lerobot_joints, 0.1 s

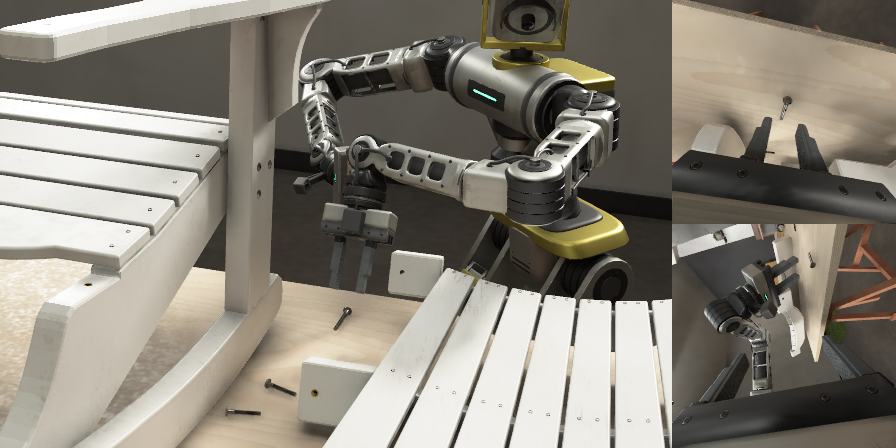R joints 66 54 -96 122 22 18 -50, 354 11 110, 12 99 0, 0 0 -100, 100. L joints 85 40 -90 107 57 -99 -71, 496 215 57, 37 36 -86, -69 72 1, 33. Torso joints 343. Camera 1214 1590 810, -42 -82 -39, -90 44 2
{"right_j1.pos": 65.6, "right_j2.pos": 54.5, "right_j3.pos": -95.6, "right_j4.pos": 121.8, "right_j5.pos": 22.1, "right_j6.pos": 17.7, "right_j7.pos": -49.6, "right_grip.pos": 91, "left_j1.pos": 85.1, "left_j2.pos": 40.0, "left_j3.pos": -89.6, "left_j4.pos": 107.2, "left_j5.pos": 56.7, "left_j6.pos": -99.5, "left_j7.pos": -71.2, "left_grip.pos": 30, "t1.pos": 342.6}

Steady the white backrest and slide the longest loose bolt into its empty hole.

{"right_j1.pos": 65.7, "right_j2.pos": 54.5, "right_j3.pos": -95.6, "right_j4.pos": 121.8, "right_j5.pos": 22.1, "right_j6.pos": 17.7, "right_j7.pos": -49.6, "right_grip.pos": 91, "left_j1.pos": 82.5, "left_j2.pos": 40.1, "left_j3.pos": -91.1, "left_j4.pos": 105.5, "left_j5.pos": 53.8, "left_j6.pos": -96.3, "left_j7.pos": -71.4, "left_grip.pos": 30, "t1.pos": 342.7}
